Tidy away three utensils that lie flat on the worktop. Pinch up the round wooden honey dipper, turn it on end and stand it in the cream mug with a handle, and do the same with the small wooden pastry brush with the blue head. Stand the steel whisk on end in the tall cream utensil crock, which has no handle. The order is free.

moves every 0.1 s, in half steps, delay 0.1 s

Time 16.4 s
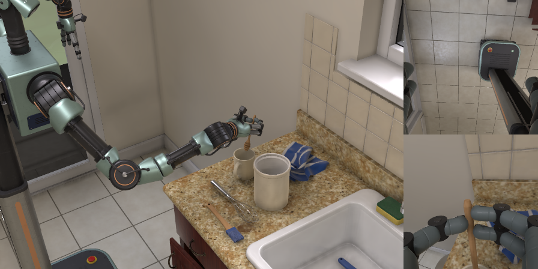C535 R530776661558528576577512437003t500489629i512508630m488509630e422773590 L351752775500600500551500414126t500575645i512426647m488426647e273679783

R497560496518502488500
R498568498511500494500
R498568500
R498558500
R498550500
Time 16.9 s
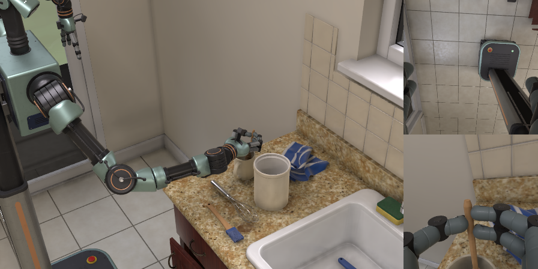C535 R529791661559514579578515439003t500489629i512508630m488509630e417779593 L351752775500600500551500414126t500575645i512426647m488426647e273679783

R498538498
R498528498t500503499i500497498m500498499
R498516500t500501500i500499500m500499500
R500506500t500499500i500501500m500501500
R500500498t500498500i500502500m500502500
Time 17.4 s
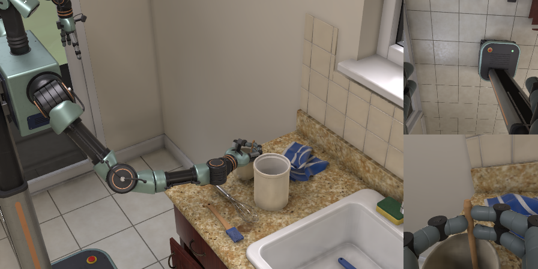C535 R529801661559514579578515439004t500488630i512508631m488510631e417781598 L351752775500600500551500414126t500575645i512426647m488426647e273679783

Rt500497499i500503499m500503499
Rt500496500i500504500m500505500
Rt500491500i500511500m500509500
hold
Rt500495500
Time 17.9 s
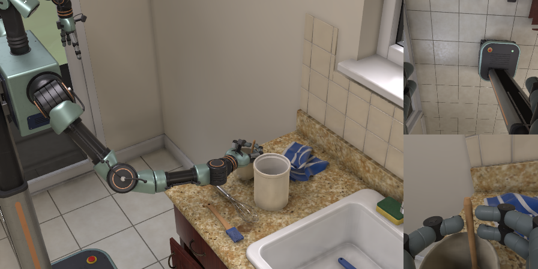C535 R529801661559515579578514439015t500483630i512514631m488515630e418781598 L351752775500600500551500414126t500575645i512426647m488426647e273679783

hold
R489492494497502496500m500501500
R475484486493502493500m500501500
R454476482488500488500
R438468483483498485500
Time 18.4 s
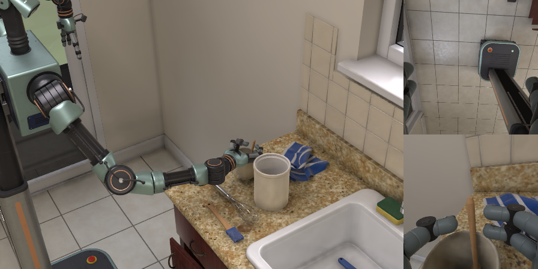C535 R528800659561515578577511438026t500478630i512521631m488521630e415781594 L351752775500600500551500414126t500575645i512426647m488426647e273679783

R434470484476492480500
R442478484468486480500
R460494481460480481500
R476506480457476486500i500501500m500501500
R484514479453474490500t500497500i500503500m500503500
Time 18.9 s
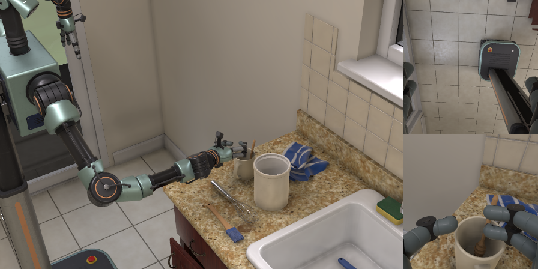C535 R513795655557526578582483446026t500478630i512521631m488521630e408775577 L351752775500600500551500414126t500575645i512426647m488426647e273679783

R483518477453474497500
R480520471451472499500
R479518463451472499500
R478518459453472499500
R478520459453474499500
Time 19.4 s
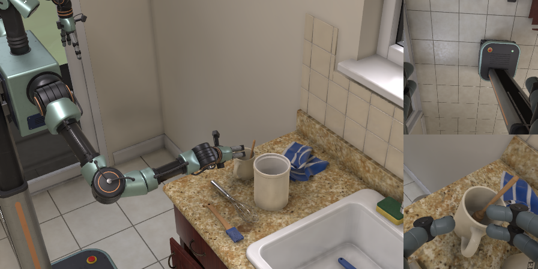C535 R508801648540557572590463479032t500475630i512524631m488524631e412768573 L351752775500600500551500414126t500575645i512426647m488426647e273679783

R480524457451474499500
R482526457451474501500
R482526457451474501500
R483524454452474503500
R488522456454476503500
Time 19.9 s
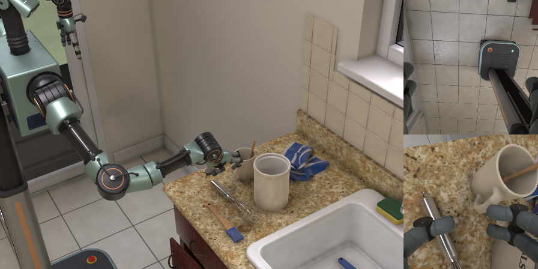C535 R503808636525583549591462518032t500475630i512524631m488524631e416767575 L351752775500600500551500414126t500575645i512426647m488426647e273679783

R493520461458478502500
R493520473464482501500
R495520485472486501500
R495516493480490502500
hold
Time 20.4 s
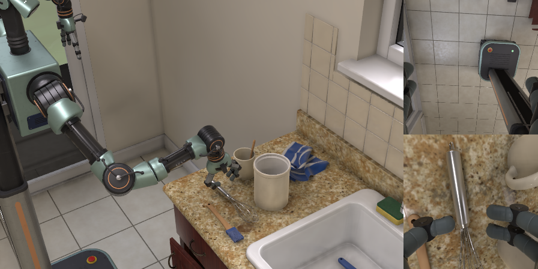C535 R501815627517596521585475546032t500475630i512524631m488524631e419771584 L351752775500600500551500414126t500575645i512426647m488426647e273679783

hold
hold
R500520498
R500542500500498500500
R498550502500496500500
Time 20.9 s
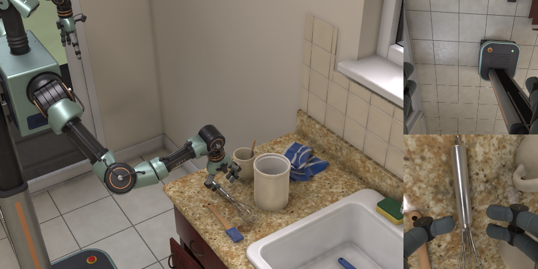C535 R501817626516597518584477549032t500475630i512524631m488524631e419773586 L351752775500600500551500414126t500575645i512426647m488426647e273679783

R498544502
R498538500
R498528498
R498516498
hold
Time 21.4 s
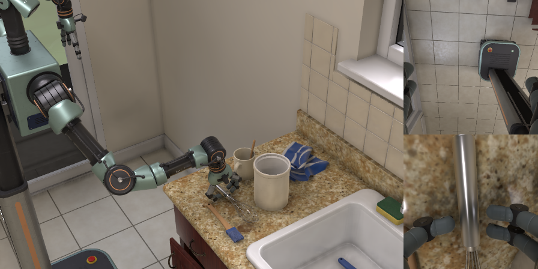C535 R501829627515597518584478550032t500475630i512524631m488524631e417777590 L351752775500600500551500414126t500575645i512426647m488426647e273679783

hold
Rt500506500i500496500m500496500
Rt500507500i500495500m500495500
Ri500495500m500495500
Ri500495500m500495500
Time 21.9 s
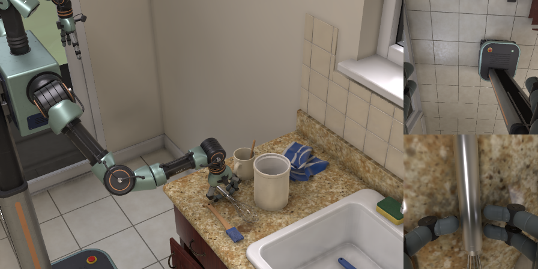C535 R501830627516597518584478550023t500480629i512520631m488520631e417777590 L351752775500600500551500414126t500575645i512426647m488426647e273679783

Ri500495500m500495500
Rt500502500i500495500m500495500
Rt500498500i500499500m500499500
Rt500502497i500497498m500498498
Rt500507495i500494496m500494496
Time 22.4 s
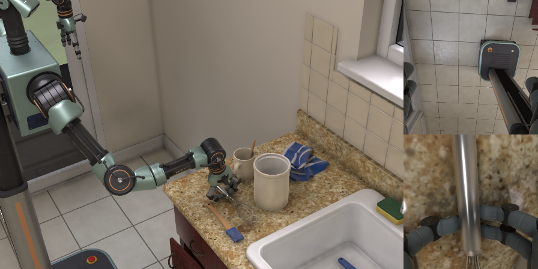C535 R501830627516597518583477550018t500481630i512516631m488516631e417777590 L351752775500600500551500414126t500575645i512426647m488426647e273679783

Rt500511494i500492496m500492496
hold
Rt500510496i500492497m500492497
Ri500491497m500492497
Rm500491496
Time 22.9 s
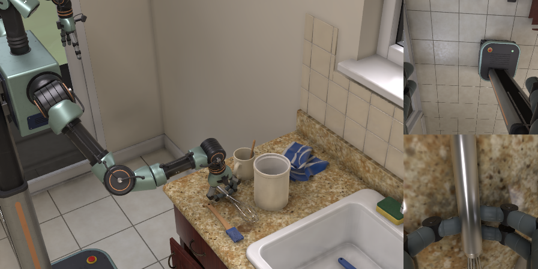C535 R501830627516597518584477550014t500484628i512515630m488514630e417777590 L351752775500600500551500414126t500575645i512426647m488426647e273679783

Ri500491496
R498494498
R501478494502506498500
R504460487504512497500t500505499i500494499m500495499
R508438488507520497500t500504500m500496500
